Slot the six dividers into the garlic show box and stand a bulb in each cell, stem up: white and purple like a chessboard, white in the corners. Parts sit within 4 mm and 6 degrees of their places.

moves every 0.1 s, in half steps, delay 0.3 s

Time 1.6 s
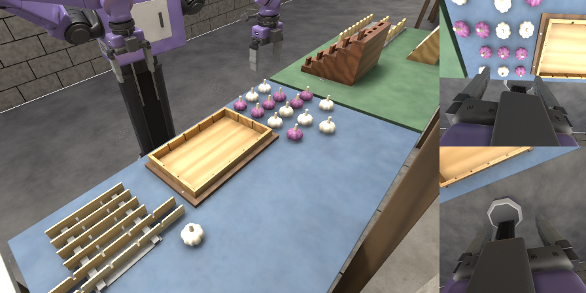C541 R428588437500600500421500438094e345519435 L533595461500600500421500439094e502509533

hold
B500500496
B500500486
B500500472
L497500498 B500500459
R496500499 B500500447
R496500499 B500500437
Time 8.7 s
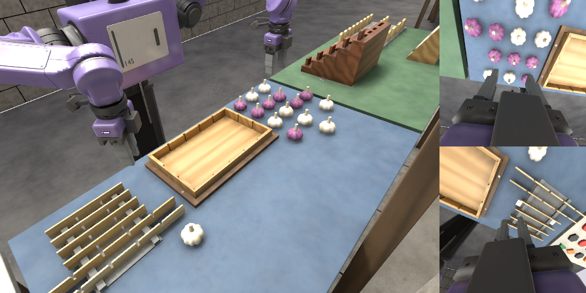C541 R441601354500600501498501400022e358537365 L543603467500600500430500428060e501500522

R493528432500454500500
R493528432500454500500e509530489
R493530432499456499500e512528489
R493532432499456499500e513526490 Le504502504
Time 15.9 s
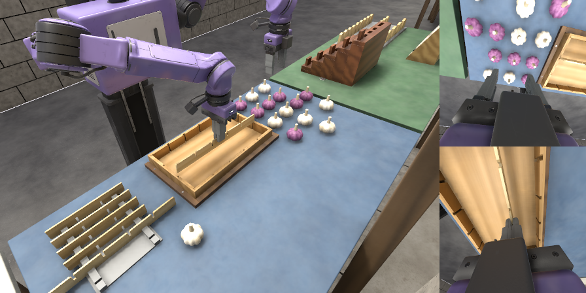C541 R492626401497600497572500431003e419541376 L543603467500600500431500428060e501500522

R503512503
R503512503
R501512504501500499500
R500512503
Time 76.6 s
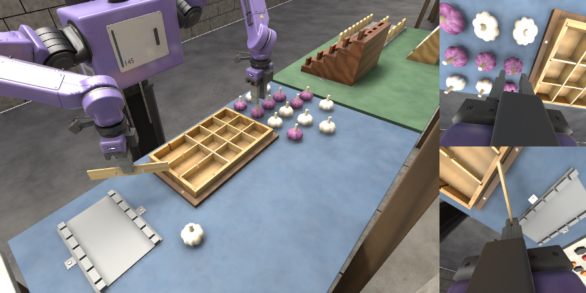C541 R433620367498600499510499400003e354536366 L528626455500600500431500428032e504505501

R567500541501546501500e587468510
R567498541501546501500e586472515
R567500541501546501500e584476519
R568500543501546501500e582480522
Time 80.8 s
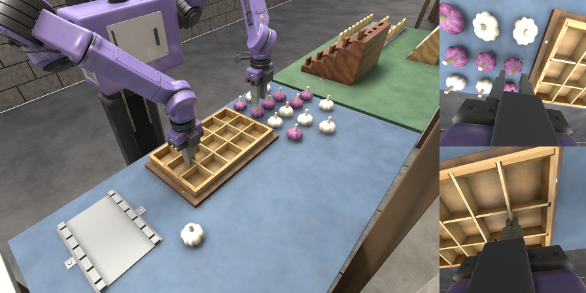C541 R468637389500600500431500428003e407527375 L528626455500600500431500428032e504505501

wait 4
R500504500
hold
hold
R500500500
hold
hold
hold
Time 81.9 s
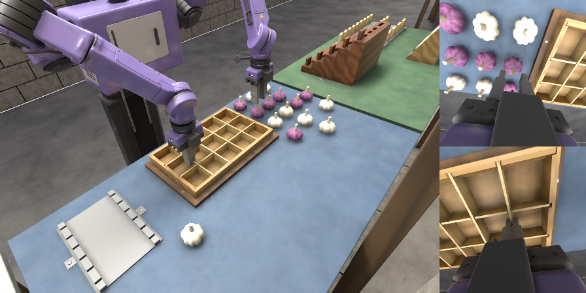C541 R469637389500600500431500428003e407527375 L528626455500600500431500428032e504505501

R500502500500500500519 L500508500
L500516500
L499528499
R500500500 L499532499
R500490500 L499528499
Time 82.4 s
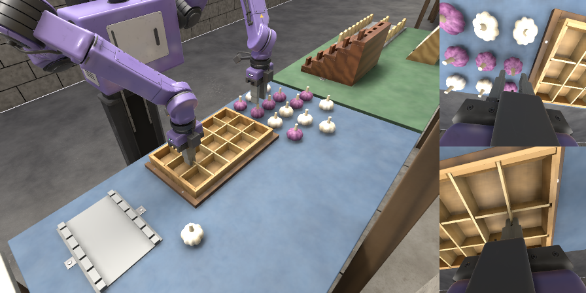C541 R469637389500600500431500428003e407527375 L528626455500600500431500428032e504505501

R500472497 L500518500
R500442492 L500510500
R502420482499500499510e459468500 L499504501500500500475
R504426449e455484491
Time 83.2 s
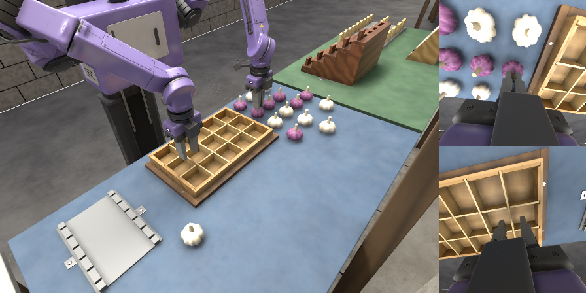C541 R469626385501600500431500428032e401522375 L527632455500600500431500428008e506508497

R511498379e501540477 L499468499
R511498379e506540480 L490442490
R510500377e512544483 L478424477
R510502383 L457428452
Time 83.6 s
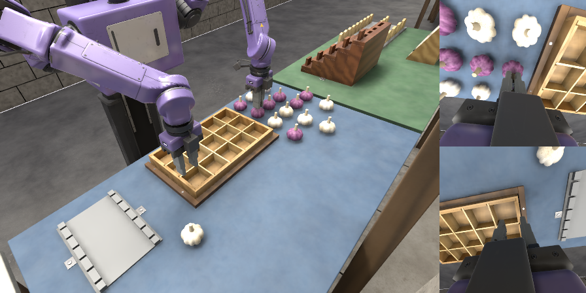C541 R471622365500600500431500428032e397527370 L528632454500600500431500428008e506508497

R509506394 L439446431
R509510411 L426472413
R509514431 L420488408
R507516455 L417498405
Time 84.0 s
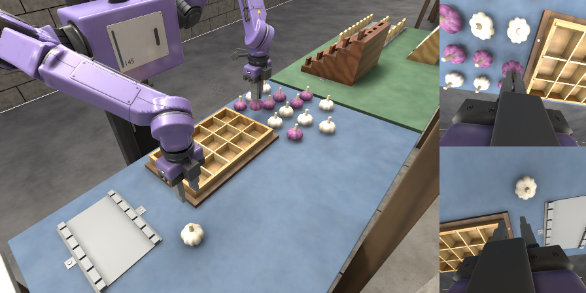C541 R473622343500600500431500428032e399535367 L524621451500600500431500428008e500502501

R505514476 L417500405
R502510490 L417500408e468518434
L417500408e467520437
L423502413e469522441
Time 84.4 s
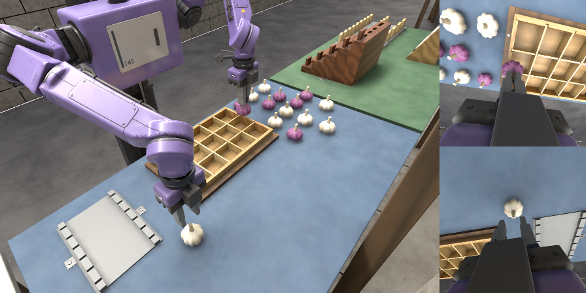C541 R474624330500600500431500428032e403542366 L511617435500600500431500428008e493502491

L428504419
L441506432
L453508445
L468512464
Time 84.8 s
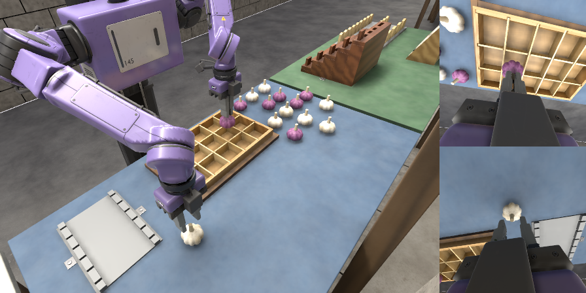C541 R474626329500600500431500428032e404543366 L496617419500600500431500428008e486505480

L481512480
L492508491
hold
hold
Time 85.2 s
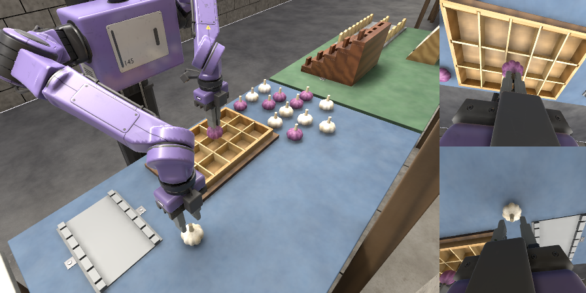C541 R474626329500600500431500428032e404543366 L487618408500600500431500428008e482509472

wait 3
R500498500
R500496500
hold
hold
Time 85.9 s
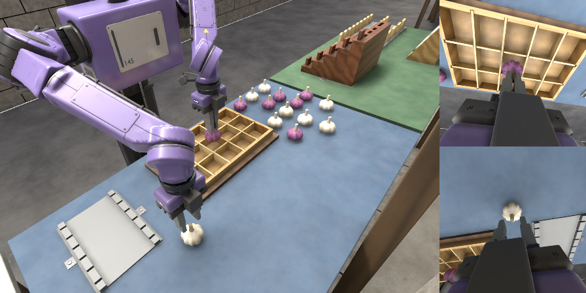C541 R474626329500600500431500428032e404543366 L486619407500600500431500428008e481510471

L500500500
hold
L500502500
L500514500
L501530501e514518489
L501546501e523528484
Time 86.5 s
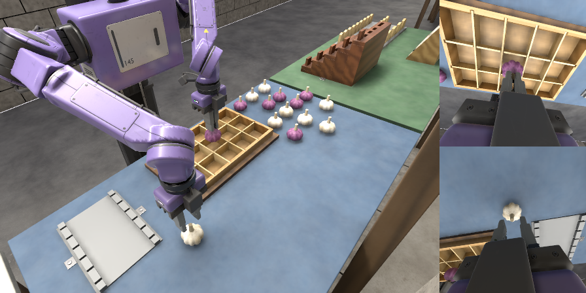C541 R474625329500600500431500428032e404543366 L486620407500600500431500428008e481510471

L500554500e522532479
L500548500
L499534501
L499518501
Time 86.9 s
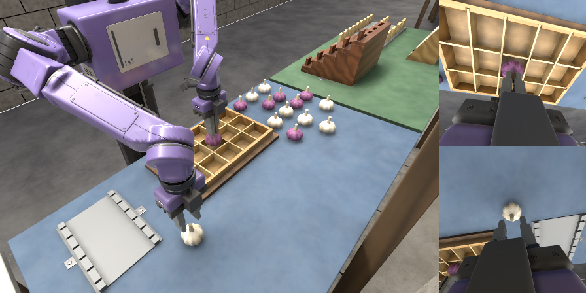C541 R474625329500600500431500428032e404543366 L486625407500600500431500428008e483512469

L499508501500500500524
hold
hold
hold
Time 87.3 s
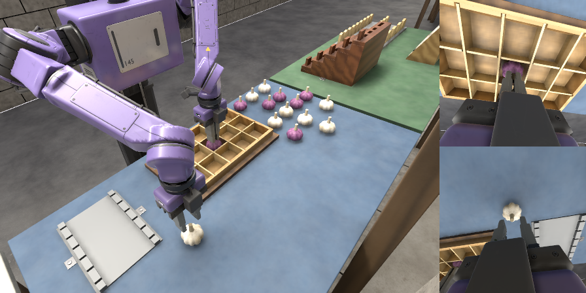C541 R474625329500600500431500428032e404543366 L486631407500600500431500428008e485516466

hold
hold
R501508501 L500484500
R503518500 L507468504
R503528500 L534454518
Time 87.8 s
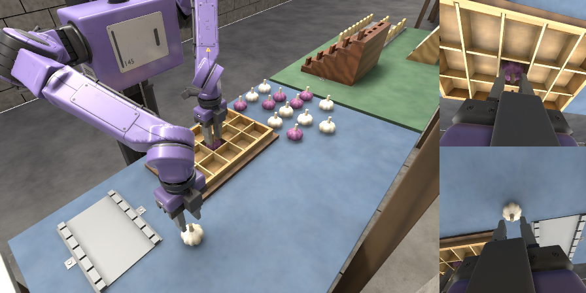C541 R474625329500600500431500428032e404543366 L486631407500600500431500428032e485516466

R503532500 L566454537
R501528501 L595464553
R501520501 L610482560
R501510501 L615494565
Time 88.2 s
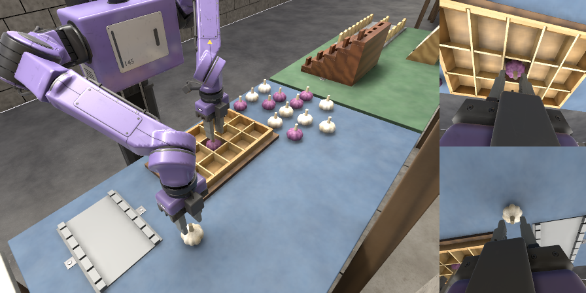C541 R474629328500600500431500428032e405544366 L489626409500600500431500428032e485514469

R500504500500500500475 L617498565e564500552
R500502500 L616500566e562504554
L616500566e560508554
L613502563e553512549
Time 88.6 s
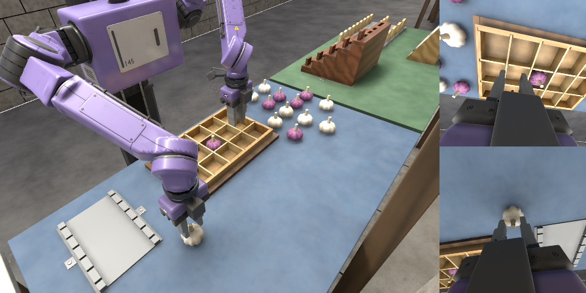C541 R475632329500600500431500428032e406546366 L508622419500600500431499428032e494510478

R500498500 L606504559e549514545
R500486500500500500497 L588510549e540516536
R499468501 L571512540
R494440514e477466499 L546516525
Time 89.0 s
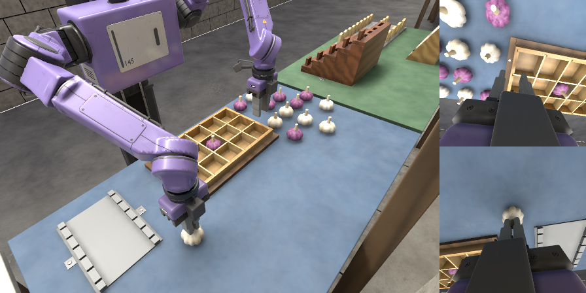C541 R475632329500600500431500428008e406546366 L529622431499600500431499428032e505511488

R487420532e462448501 L528516515
R476426565
R465446591 L503504503
R459472611
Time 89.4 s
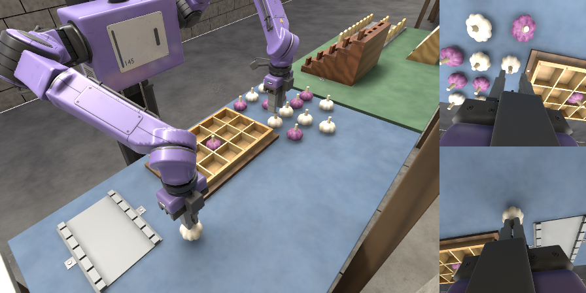C541 R474626330500600499431500428008e404543366 L541625437499600500431500428032e512514494

R455488618e446448510
R455498621e450456512
R455500621e457460513
R455502621e466460516
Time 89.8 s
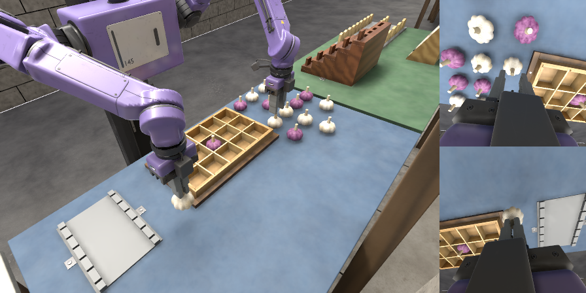C541 R469617345501600499431500428008e395531367 L542626438500600500431500428032e513515494

R453502622e473462521
R455502621e480464522
R455504618e487466524
R459510608e495470521
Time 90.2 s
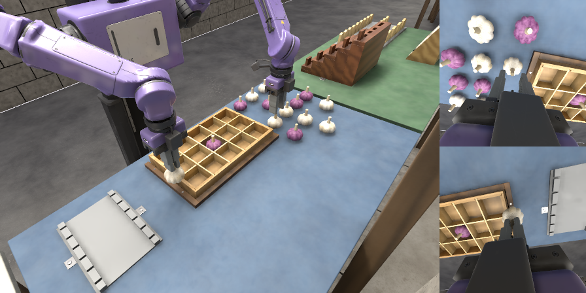C541 R461617366501600499431500428008e387524369 L542626438500600500431500428032e513515494

R464518593e505478517
R474532569
R483544546
R491554525
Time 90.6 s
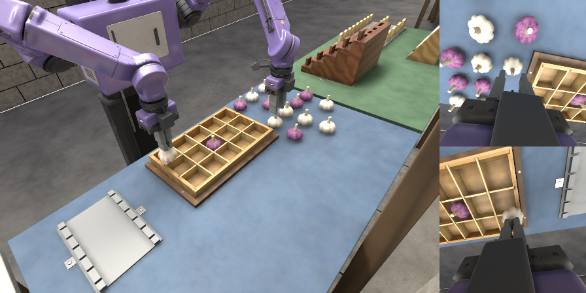C541 R453618386501600499431500428008e384517373 L542626438500600500431500428032e513515494

R496554510
R499544501
R500532500
hold
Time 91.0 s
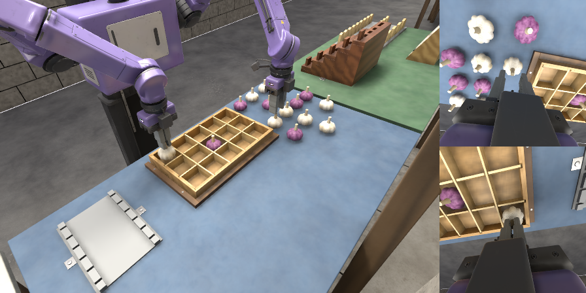C541 R451626394500600499431500428008e388516375 L542626438500600500431500428032e513515493

R500508500500500500524
hold
hold
hold
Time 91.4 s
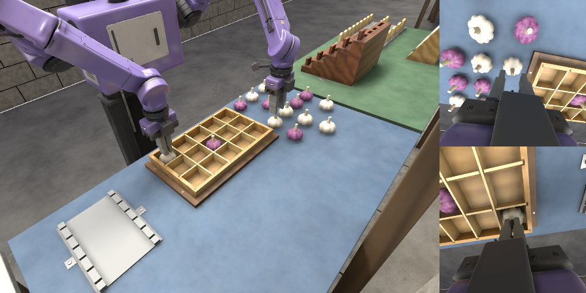C541 R450631394500600499431500428008e392518374 L542626438500600500431500428032e513515493

hold
hold
R499484501e486500497 L500508500
R499464499 L500518500
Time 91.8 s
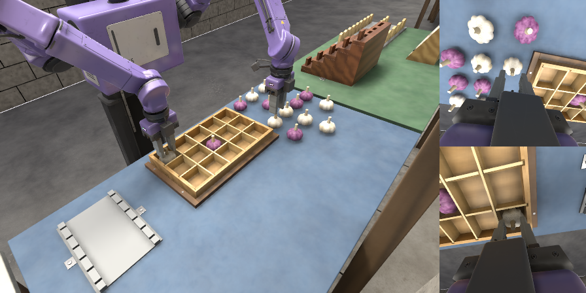C541 R451631394500600500431500428032e393519374 L542626438500600500431500428032e513515493

R499430496 L500528500
R495404489500500500528 L500530500
R488388476e416474511 L500526500
R477390456 L499518501
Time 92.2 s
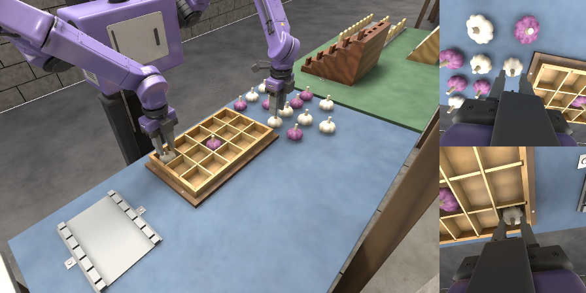C541 R450628394500600500431500428032e391518374 L542628438500600500431500428032e513516493

R465414428 L500510500
R457440411
R465470431e439518492 Le518512519
R481488463 Le536522540
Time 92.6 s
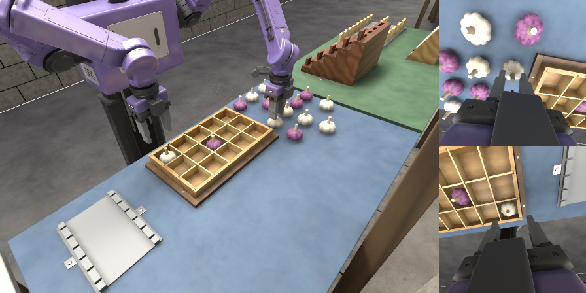C541 R448609389501600500431500428060e377514376 L542632438500600500431500428032e514518491

Le550534555
L501502501e551542559
Le550550558
Le547558558
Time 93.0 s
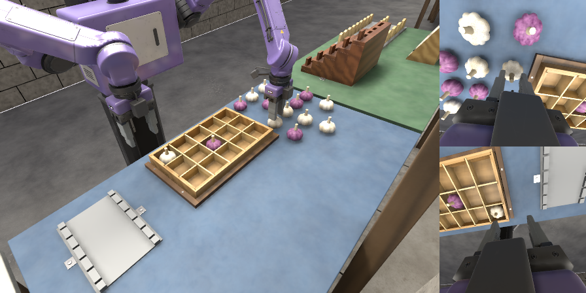C541 R442603378501600500431501428060e365516375 L541632437500600500431500428032e517520494

Le543562556
Le538568552
Le534570547
Le529570544
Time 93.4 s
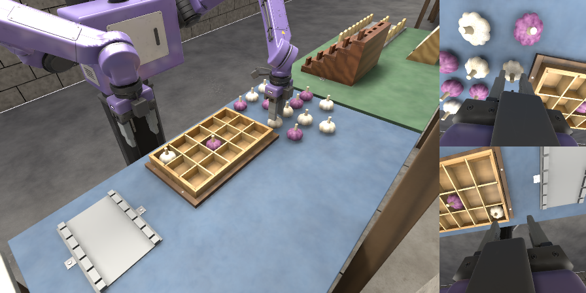C541 R443603378500600500431500428060e365516375 L541633437500600500431500428032e525528504

R493500484 L501498501500500500475e522562534
R474500447 Le512542521
R458500413
R450500398
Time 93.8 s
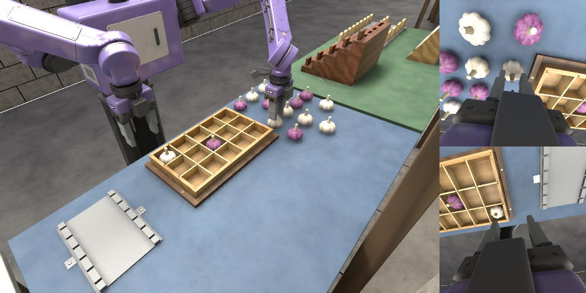C541 R443603378500600500431500428060e365516375 L542632438500600500431500428029e532541512

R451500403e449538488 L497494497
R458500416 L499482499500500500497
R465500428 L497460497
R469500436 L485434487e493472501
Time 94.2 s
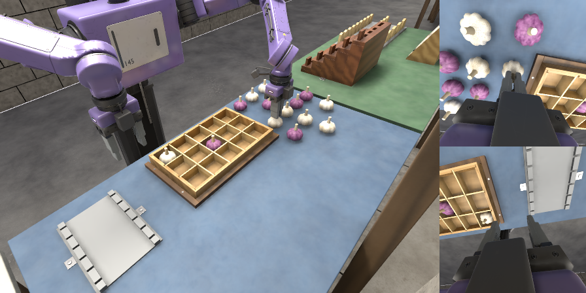C541 R436603364500600500431500428060e358520374 L542632438500600500431500428008e533546515

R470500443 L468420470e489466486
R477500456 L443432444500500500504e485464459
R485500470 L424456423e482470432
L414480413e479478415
